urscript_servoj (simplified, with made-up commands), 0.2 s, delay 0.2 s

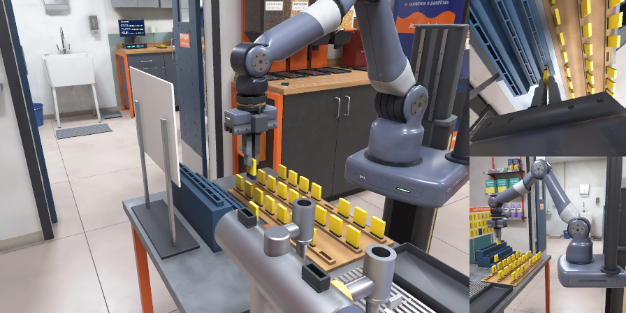R joints 15 38 75 0 67 -90, 543 -127 976, 0 1 -100, -96 26 0, 7. Torso joints 501. Base. Camera 1112 414 1281, -65 -68 -35, -72 69 -1
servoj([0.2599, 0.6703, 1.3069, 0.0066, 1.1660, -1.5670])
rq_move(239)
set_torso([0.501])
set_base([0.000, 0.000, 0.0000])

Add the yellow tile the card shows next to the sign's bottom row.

servoj([0.2823, 0.7918, 1.3394, 0.0018, 1.0087, -1.5881])
rq_move(255)
set_base([0.000, 0.000, -0.0005])
